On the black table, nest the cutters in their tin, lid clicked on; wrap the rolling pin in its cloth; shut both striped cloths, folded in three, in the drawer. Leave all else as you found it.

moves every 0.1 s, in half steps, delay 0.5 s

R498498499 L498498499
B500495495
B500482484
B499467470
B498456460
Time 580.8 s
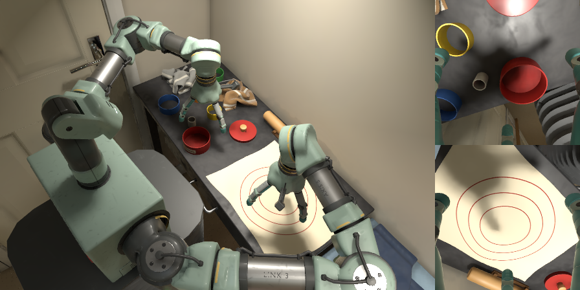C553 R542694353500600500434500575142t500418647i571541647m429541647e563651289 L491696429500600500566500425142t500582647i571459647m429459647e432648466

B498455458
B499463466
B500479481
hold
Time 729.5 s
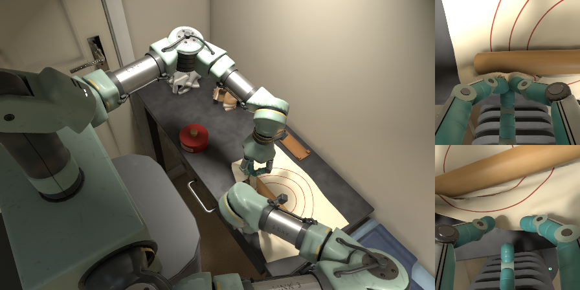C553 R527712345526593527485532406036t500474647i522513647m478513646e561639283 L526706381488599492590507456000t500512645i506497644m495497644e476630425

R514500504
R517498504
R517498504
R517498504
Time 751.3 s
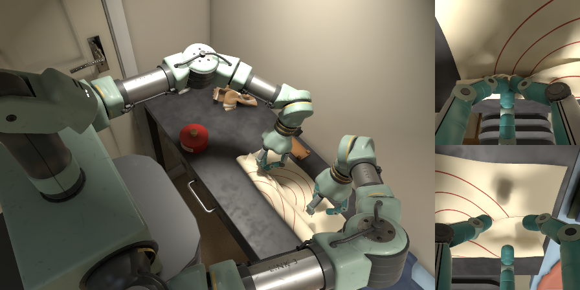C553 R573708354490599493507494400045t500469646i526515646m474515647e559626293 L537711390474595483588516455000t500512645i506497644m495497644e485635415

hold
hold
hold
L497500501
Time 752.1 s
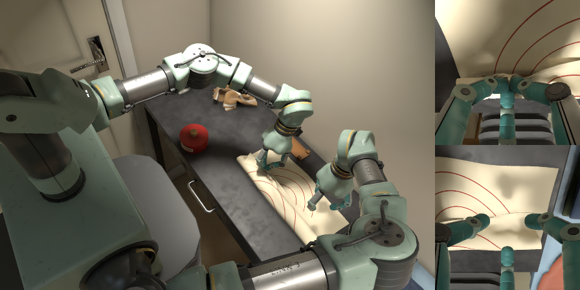C553 R573702354494600496507496400049t500467646i528516646m472516647e559622291 L537711390474595483588516455000t500512645i506497644m495497644e485635415

L505506503i490505494m510506494
L502504504t500492496i491504495m509505495
L501502503i492504495m508505495
Lt500494498i495502498m505503497
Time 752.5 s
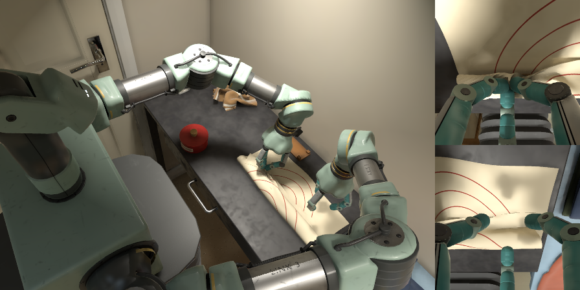C553 R573702354494600496507496400049t500467646i528516646m472516647e559622291 L537711390474595483588516455000t500512645i506497644m495497644e485635414

Lt500501500i502498501m497498501
Lt500504501i507495502m491495502
Li508495502m491495502
Li506496502
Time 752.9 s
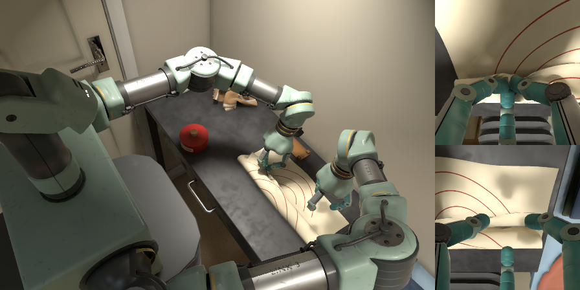C553 R573702354494600496507496400049t500467646i528516646m472516647e559622291 L538713391474595483588516455000t500512645i506497644m495497644e486636413

Lt500504501i505497501m495497501
hold
Lt500502500
hold
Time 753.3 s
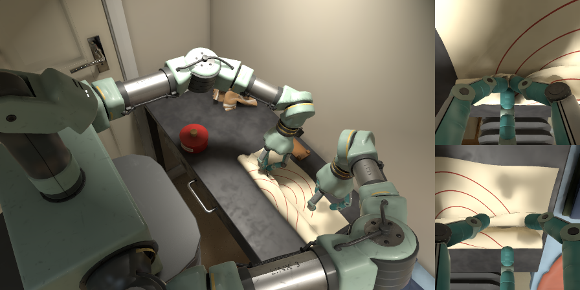C553 R573702354494600496507496400049t500467646i528516646m472516647e559622291 L539713391474595483588516455005t500513646i509496645m492495645e486636413

Lt500503500i502498500m497499500
hold
Li502499500m498499500
hold
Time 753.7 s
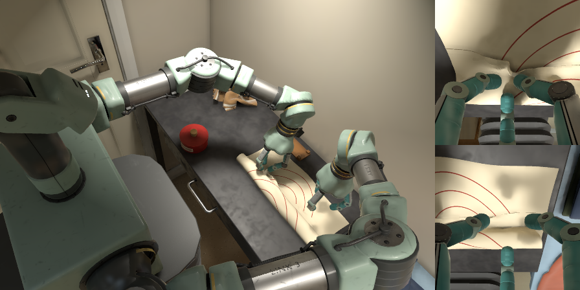C553 R573702354494600496507496400049t500467646i528516646m472516647e559622291 L539713391474595483588516455020t500518647i515491647m485491647e486636413

Lt500503500i503499500m497498500
hold
Lt500503500i503498500m497498500
L499496502502500497500
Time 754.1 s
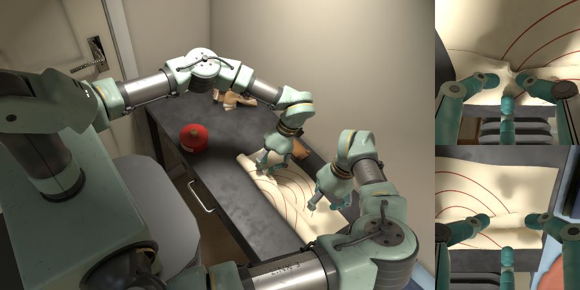C553 R573702354494600496507496400049t500467646i528516646m472516647e559622291 L539713391474595483588516455023t500520647i517490647m483490647e486636413

L502496504504500493500
L507494507507500490500
L511492509509500487500t500501500m499499500
L512490510510500485500
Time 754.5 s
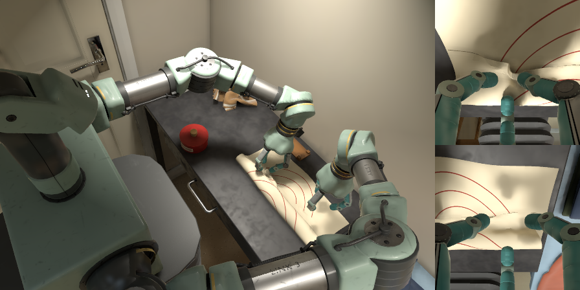C553 R573702354494600496507496400049t500467646i528516646m472516647e559622291 L539713391474595483588516455028t500523647i519489647m481489646e486636413

L513486509508500484500t500502500i502499500m498499500
L512480508508500484500m498499500
L509474504509500487500t500503500i503498500m497498500
L508466503509500487500t500503500i503498500m497498500
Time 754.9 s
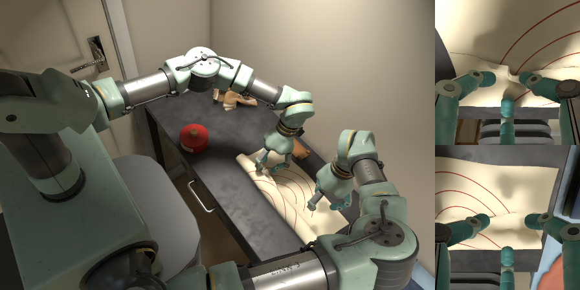C553 R573702354494600496507496400049t500467646i528516646m472516647e559622291 L539713391476596484588515455033t500525647i522488647m479488646e486636413

L506460502508500488500t500503500i503498500m497498500
L504458501508500488500t500504500i503498500m497498500
L503460499507500490500i503498500m497499500
L503468499506500492500t500503500
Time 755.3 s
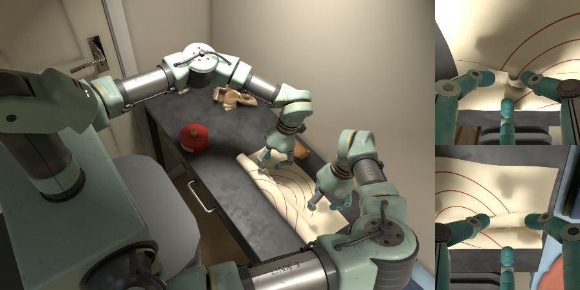C553 R573702354494600496507496400049t500467646i528516646m472516647e559622291 L542712393484598489589510456037t500527647i523487647m477487646e485634415

L500474500
L500484500502500497500
hold
hold
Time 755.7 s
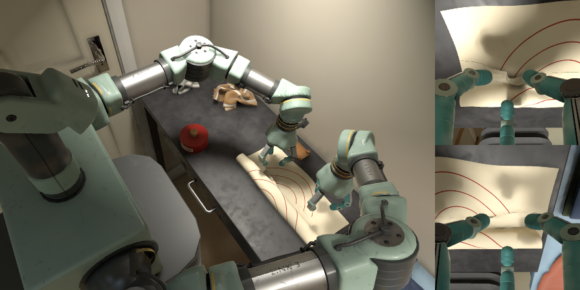C553 R573702354494600496507496400049t500467646i528516646m472516647e559622291 L544707394490599493590506456045t500530647i526485647m474485647e483630417

hold
L496498499
hold
hold
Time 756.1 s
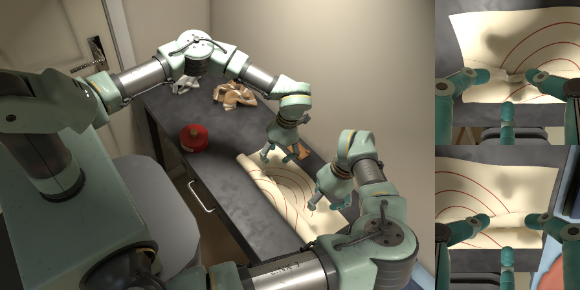C553 R573702354494600496507496400049t500467646i528516646m472516647e559622291 L544703394494600496590504456050t500533647i528483647m472484647e482627418

R492496497 L492498497 B502500500
R487496494 L487498494 B505500500
R483498489 L482498491 B508500500
R478500486 L477498487 B511500500
R473498482 L473498482 B513500500
R467498481 L468498479 B515500500
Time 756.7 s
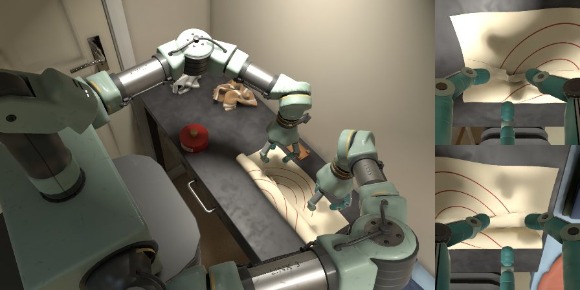C553 R573702354494600496507496400049t500467646i528516646m472516647e559622291 L545702394494600496590503456050t500533647i528483647m472484647e482627418

R466496480 L465498477 B515500500
R466496480 L464496478 B514500500
R467496481 L467496481 B512500500
R473496482 L472496484 B509500500
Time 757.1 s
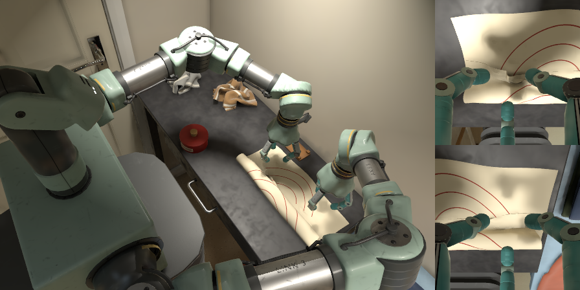C553 R574702355494600496507496400049t500467646i528516646m472516647e562622291 L545702395494600496590504456050t500533647i528483647m472484647e484627421

R480496487 L479496488 B506500500
hold
R491496496
hold
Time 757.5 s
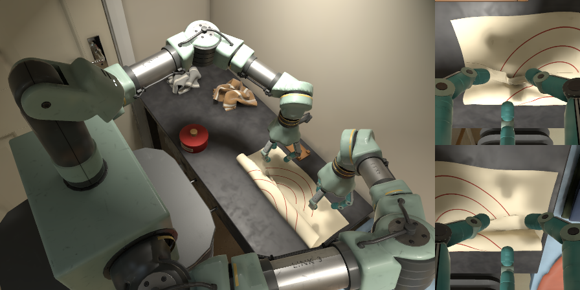C553 R574702355494600496507496400049t500467646i528516646m472516647e568621291 L546703395494600496590504456050t500533647i528483647m472484647e487626427

L497498498
hold
hold
R494498498501500498500t500499500i501501500m499501500 L496498499501500498500i501500500m499499500
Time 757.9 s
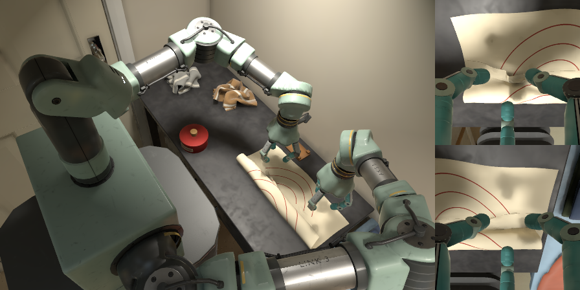C553 R573702355494600496507496400049t500467646i528516646m472516647e570621290 L545702394494600496590503456050t500533647i528483647m472484647e488626430

R491498496502500497500t500497500i503502500m497502500 L491498496502500497500t500502500i503499500m497498500
R483498493504500493500 L487498491504500493500
R478500490507500490500t500496500i504502500m496502500 L483500486507500490500t500503500i503498500m497498500
R472502488509500487500 L479502481509500487500t500504500i503498500m497498500
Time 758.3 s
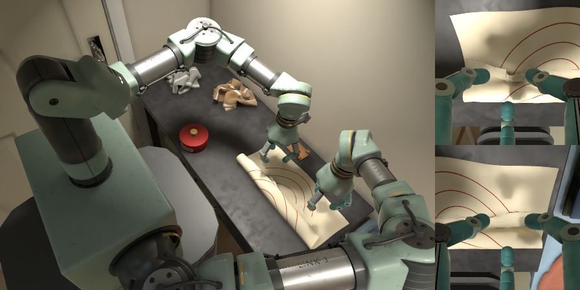C553 R573702354494600496507496400049t500467646i528516646m472516647e570621290 L544702394494600496590503456050t500533647i528483647m472484647e488626429

R468504486510500485500t500496500i504502500m496502500 L476504479510500485500
R466504487510500485500t500497500i503502500m497502500 L474504478510500485500t500504500i503498500m496498500
R465504484510500485500t500496500i503502500m496502500 L472504477510500485500i503498500
R464504486510500485500t500496500i503502500m497502500 L473504475510500485500t500504500i504498500m496498500
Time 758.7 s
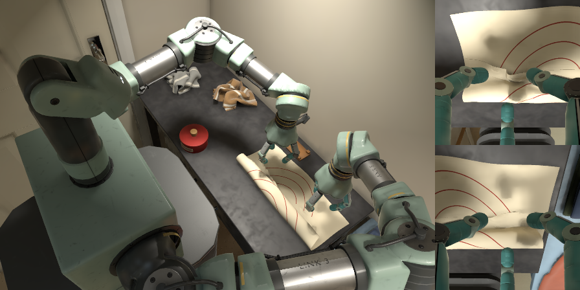C553 R572702354495600497507497400054t500465646i530517646m470517647e570621289 L544702394495600497590503456054t500535647i530483647m470483647e487626430

R464504486511500483500t500496500i504502500m497502500 L473504475511500483500i503498500
R464506486511500483500t500496500i504502500m496502500 L473504475511500483500t500505500i504497500m496497500
R464506486511500483500t500497500i504502500m496502500 L473504475511500483500i503498500m497498500
R462506485510500485500t500496500i504502500m496502500 L473504475511500483500t500505500i505497500m495497500
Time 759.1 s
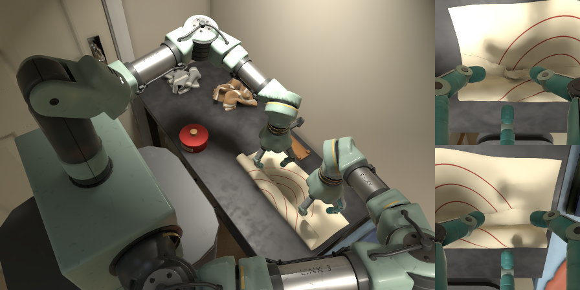C553 R568703352503600502507502400064t500460646i534520646m466520647e571621285 L541703391503600503590498456063t500539647i534481647m466480647e486626431

R464504486510500485500t500496500i503502500m497502500 L473506475510500485500i503498500m497498500
R467504485510500485500t500496500i504502500m496502500 L474506478510500485500t500504500i504498500m496498500
R470502487512500486500t500497500i503502500m497502500 L477504480509500487500t500504500i503498500m497498500
R473502490509500489500t500498500 L481502482508500488500i503499500
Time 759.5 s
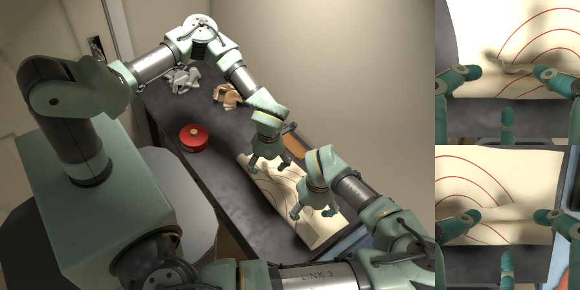C553 R563704350512599508507507400073t500455646i538522646m462522647e571621282 L537704387512599508590493456072t500544647i538478647m462478647e485625432

R480500494 L484500487m498499500
R486500496503500495500
hold
L497498498499500497500
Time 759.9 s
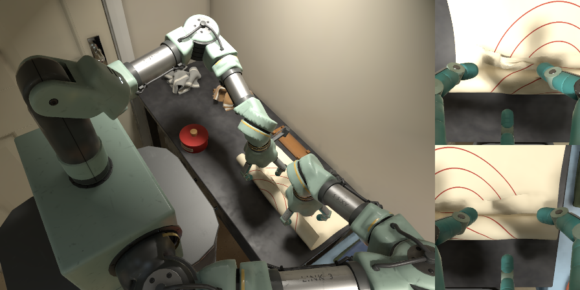C553 R559705348519597512508511401081t500451646i542524646m458524647e571622281 L534705384519597513589489456080t500548647i541476647m459476647e486625431

hold
hold
hold
R499500502 L499502502
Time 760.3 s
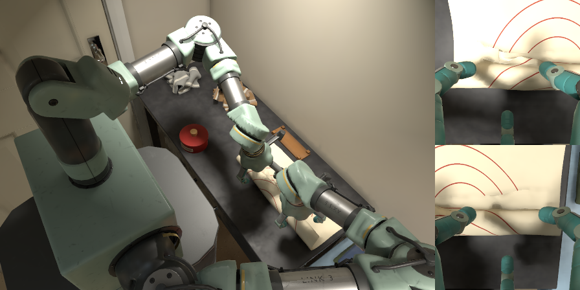C553 R556706347524596516508515401085t500449646i544525646m457525647e571623280 L532706382524596517588486456086t500551647i544475647m456475647e487625430

R501504503 L501506503
R504512505499500502500 L504512505499500502500
R507520504 L507518507
R510524507 L509524508
R510526507499500502500 L508528510499500502500
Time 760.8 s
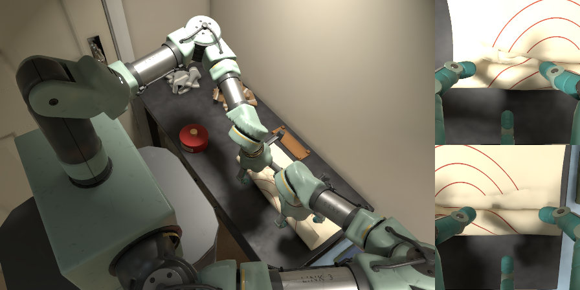C553 R556706347524596516509515401085t500449646i544525646m457525647e571623280 L532706382525596516588485456086t500551647i544475647m456474647e487625430

R509526508 L509528508
R507528507 L507526507
R506526506 L506524506
R505522503 L504522505
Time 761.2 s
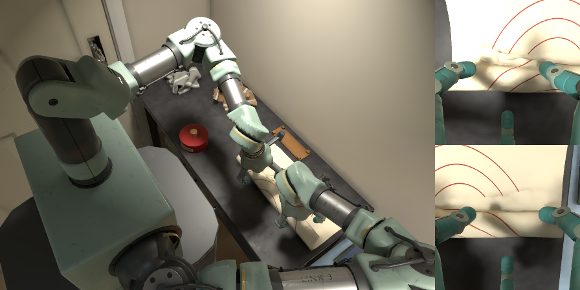C553 R556707348524596516509515401085t500449646i544525646m457525647e571624281 L533708382524596516588485456086t500551647i544475647m456474647e487627431

R503518502 L502518504
R501512503 L502512501
R499506502 L500506500
hold
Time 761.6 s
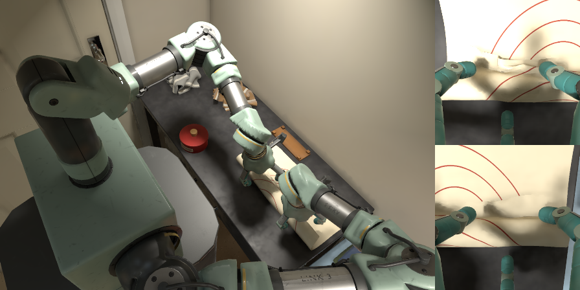C553 R558711349523596516508514401085t500449646i544525646m457525647e572627281 L534711384523596516589486456086t500551647i544475647m456474647e487630431

hold
hold
Rt500501500i499500500 Lt500497500i498501500m502501500
Rt500504500i495497500m505497500 Li495502500m505503500
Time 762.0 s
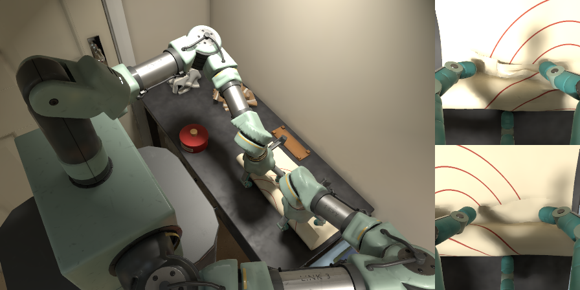C553 R559715349523596516508514401085t500449646i544525646m457525647e572630282 L535715385523596516588486456086t500551647i544475647m456474647e487632430

Rt500502500i498499500m502499500 L496498499i498501500m502501500
Rt500505500i494497500m506497500 Lt500496499i494503499m506503499
Rt500501500i499500500m501500500 Lt500497500i499501500m501501500
Rt500504500i495497500m505497500 Lt500496500i495503500m505503500
Rt500503500i498499500m502499500 Lt500497500i499501500m502501500
R497498498t500504500i496497500m504497500 Lt500496499i495503499m505503499
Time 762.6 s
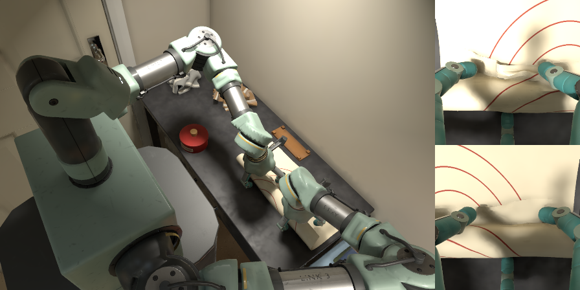C553 R559716350523596516508514401083t500451646i542525646m457525647e572630282 L536716385523596516588486456082t500549647i542476647m458475647e487633430

L498498499t500497500i498501500m502501500
Rt500502500i497498500m503498500 Lt500497500i497502500m503502500
R496500499t500507499i492495498m509495498 L498500499t500493499i492505499m508505499
Rt500502500i498499500m503499500 Lt500489498i486508497m514508497
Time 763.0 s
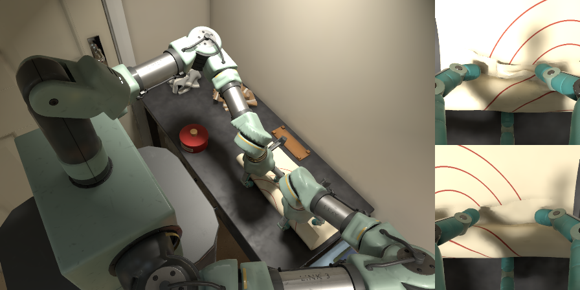C553 R559716350523596516508514401075t500454646i539523647m461523647e572630282 L535716384523596516588486456074t500545647i539478647m461478646e487633430

Rt500505499i494496499m507496499 Lt500488497i486508496m514508496
Rt500500501i502501501m498501501 L496498499t500492499i490505498m511506498
Lt500499501i499498501m504502500
Rt500501500i498500500m502499500 Lt500499500i499498501m506504499
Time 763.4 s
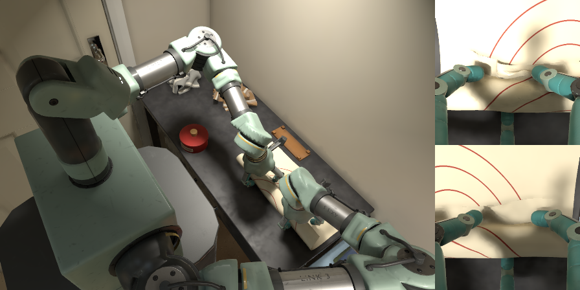C553 R559716349523596516508514401066t500458647i535520647m465520647e572630282 L535716384523596516588486456065t500541646i535480646m465480646e487633430

Rt500506499i492496498m509495498 Lt500499500i500497501m506504499
Rt500508498i489494497m511494497 Lt500497500i498499500m507504499
Rt500500501i499501500m501499500 Lt500494499i493502498m512507497
Rt500503499i495499499m507496498 Lt500490497i489504496m516509495
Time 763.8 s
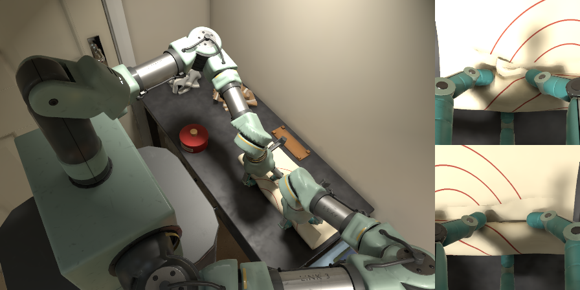C553 R559716349523596516508514401056t500463646i531517646m469518646e572630282 L535716384523596515589486456048t500533645i525488644m469482646e487633430

Rt500508498i490497498m513492496 Lt500490497i489504496m517510495
Rt500511497i486494496m517490495 Li490503497
Lt500491498
R497500498t500510497m517490494 L496500499
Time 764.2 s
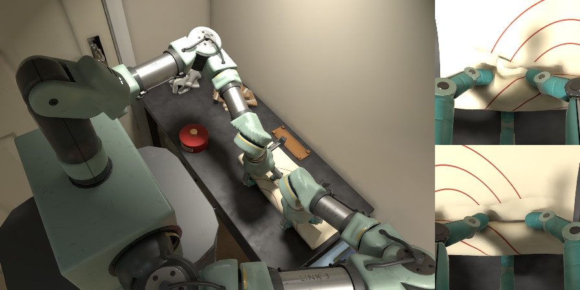C553 R559716349523596516508514401053t500465646i530516646m470518647e572630282 L535716384523596515589486456050t500533646i526487645m469482646e487633430

Rt500510497i490500497m518490494 Lt500491498m518511494
Li492500498
Ri491501498 Lt500491497m519512494
Rm518489494 Li492500498
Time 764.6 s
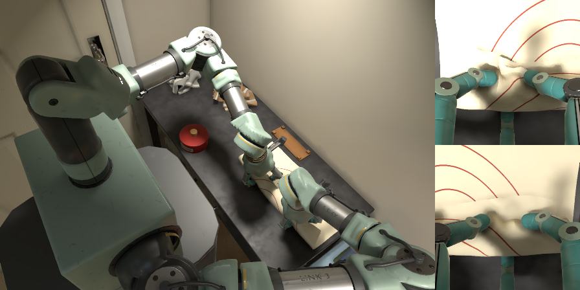C553 R559716350523596516508514401048t500468646i526511645m470518647e572630282 L535716384523596515589486456045t500531645i522491644m469481647e487633430

hold
Rt500510497
hold
R497500498496498502500m519489493 L497500501501502503500
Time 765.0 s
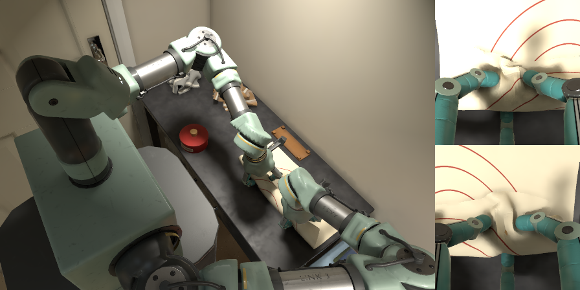C553 R559716350523596516508515401044t500469646i522507643m470518647e572630282 L535716384524596515589485456043t500530646i521492643m469481647e487633430

R497500498495498504500 L499498502499502504500
R498496499493500507500e499490509 L499496502496500509500e501502498
R500492500492500512500 L501492503492500512500
R502488501491500513500 L502488504491500513500
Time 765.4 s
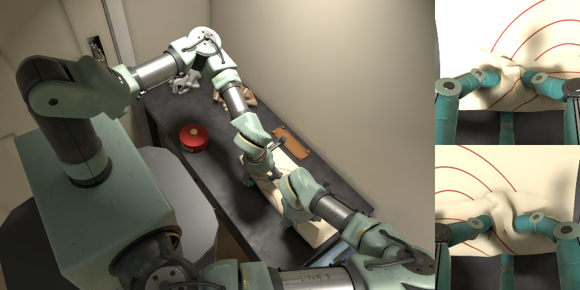C553 R559716350523596516508515401043t500470646i522506643m470518647e572630282 L535716384523596515589485456043t500530645i521493643m469481647e487633430

R503484502489498517500 L501484506490500515500t500491497
R503482502487498516500i492501498 L503480507489500517500
R503482502486498517500i493502499 L504480505488500518500t500491498
R505484503487500520500t500506499i496503500m514492496 L504484505487500520500
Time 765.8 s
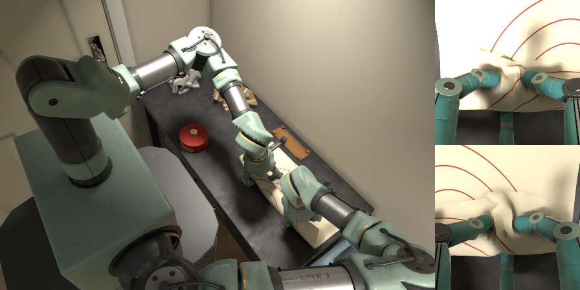C553 R559716350521597515508513401042t500470646i521506643m469517647e572630282 L535716384522596515589487455043t500530645i520493643m469480647e487633430

R505488503486500522500t500500501i502506503m505497499 L504488505484500521500t500497500i497497501m510506497
R507490504485500523500t500496502i506508504m499501501 L505490503483502522500t500499501i500496502m506503499
R507490504485500523500t500496502m498501501 L505492503483500522500i501496502
R506490506485500523500t500498501i503504502 L505492503485500523500i501496502m501500501
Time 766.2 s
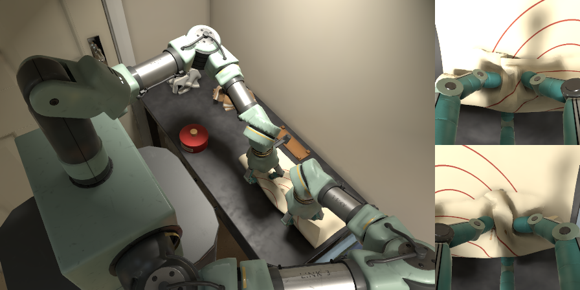C553 R559714350513599509507508401035t500473645i519506642m474515646e571627283 L536714385513599509590492456035t500526644i519494643m473485646e486632431

R506490506485500523500 L504490505485500523500t500501501i503496502m499499501
R503490507485500523500t500498500i503502500m496502500 L507490504485500523500t500502501i503497502m498499501
R503490507485500523500m497502501 L506490506485500523500
R506492506485500523500 L507492504485500523500
